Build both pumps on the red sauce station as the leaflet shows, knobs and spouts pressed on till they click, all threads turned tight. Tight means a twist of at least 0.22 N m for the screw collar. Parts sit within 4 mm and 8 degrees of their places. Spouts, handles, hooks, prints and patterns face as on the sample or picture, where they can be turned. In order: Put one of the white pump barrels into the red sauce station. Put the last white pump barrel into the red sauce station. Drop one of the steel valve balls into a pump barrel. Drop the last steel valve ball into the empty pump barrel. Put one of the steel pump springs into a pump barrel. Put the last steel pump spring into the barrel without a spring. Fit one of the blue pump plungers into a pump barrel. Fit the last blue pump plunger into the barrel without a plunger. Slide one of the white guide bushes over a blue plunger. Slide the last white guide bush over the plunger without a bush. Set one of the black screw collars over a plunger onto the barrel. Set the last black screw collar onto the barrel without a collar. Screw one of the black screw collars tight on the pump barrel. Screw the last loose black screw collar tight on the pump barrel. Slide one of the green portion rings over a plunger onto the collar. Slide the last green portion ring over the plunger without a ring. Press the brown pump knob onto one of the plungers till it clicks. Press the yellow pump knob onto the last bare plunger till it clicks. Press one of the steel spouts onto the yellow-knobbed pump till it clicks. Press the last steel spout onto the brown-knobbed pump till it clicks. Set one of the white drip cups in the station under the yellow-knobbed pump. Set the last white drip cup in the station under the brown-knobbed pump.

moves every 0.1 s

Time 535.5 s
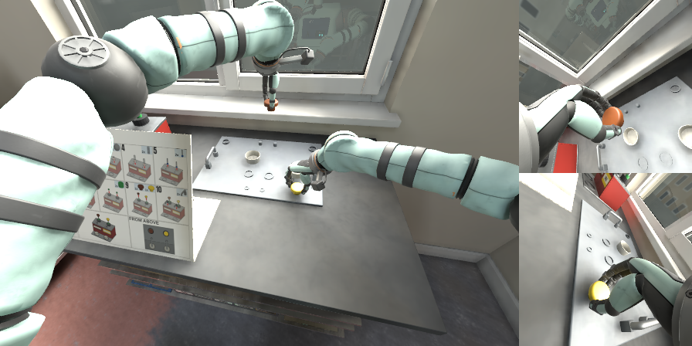C543 R521610349499600500432500573031t513516604i520559605m505560605e585551278 L503558381501600500509500400029t514482604i520440605m503442605e452517303 E513531

R500479499
R500465498i498484495m500484494e500482500
R501453498e500473499
R503447499
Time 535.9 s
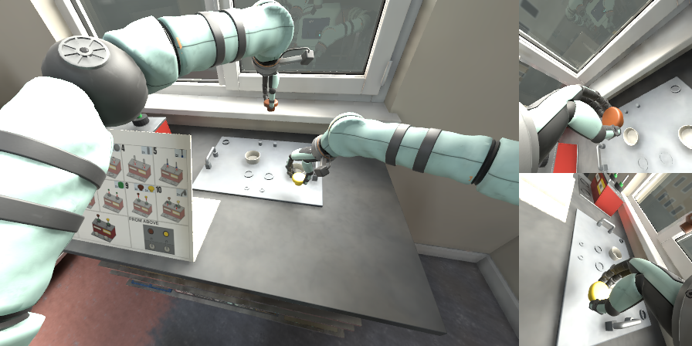C543 R521597349499600500432500573031t513516605i520558605m505560605e586542277 L503558381501600500509500400029t513482604i520440605m503442605e452517303 E513531

R505445500
R509446501
R513447502
R516450502500501500500
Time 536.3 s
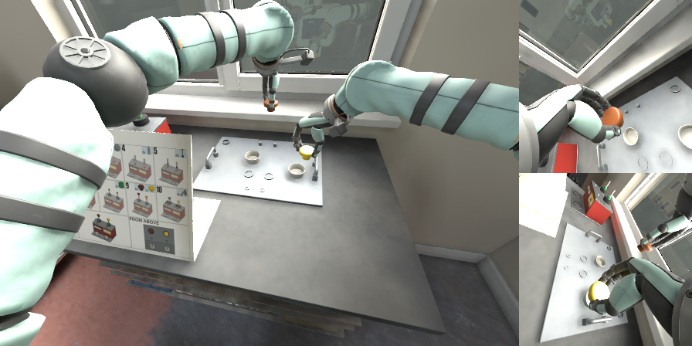C543 R525574350499600500432500573031t513516605i520558605m505560605e587532275 L503558381501600500509500400029t513482604i520440605m503442605e452517303 E513531

R518456502500503500500
R521461503500507500500
R525465504500512500500
R527469505500514499500e501481492
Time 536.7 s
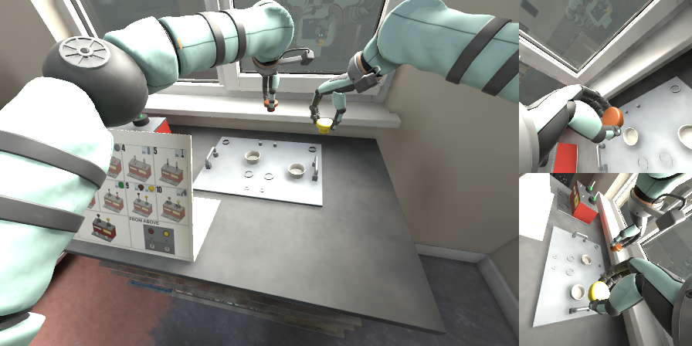C543 R535557352499600500440500580031t513516605i520558605m505560605e588524272 L503558381501600500509500400029t513482604i520440605m503442605e452517303 E513531

R527475505500513499500
R531476506500512500500
R537473507500512500500
R541470508500513500500
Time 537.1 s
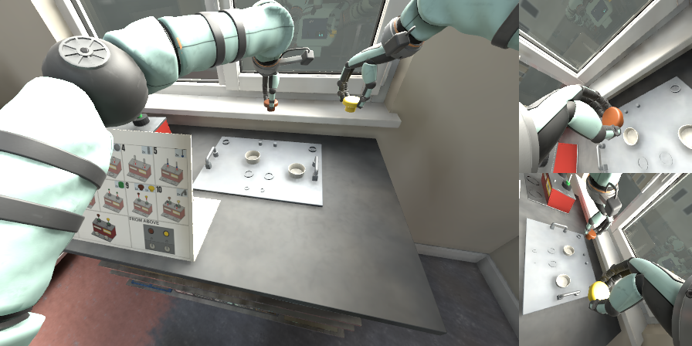C543 R547547355499600499455500589031t513516605i520558605m505560605e590518269 L503558381501600500509500400029t513482604i520440605m503442605e452517303 E513531

R542469508501514499500t503535486i498483494m500483493
R537473506501512499500t504539484i497481494m500481492
R529478504500510499500t505542481i497480493m499480491
R518486502500506499500
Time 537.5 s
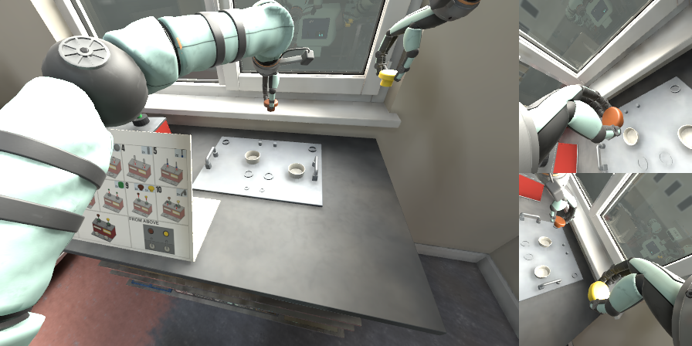C543 R565534359499600500474500597031t513516605i520558605m506560605e587514269 L503558381501600500509500400029t513482604i520440605m503442605e452517303 E513531

hold
R500498499t504538483i497480493
Rt503532489i498484495m501484494
Rt503530489i498485495m501485494
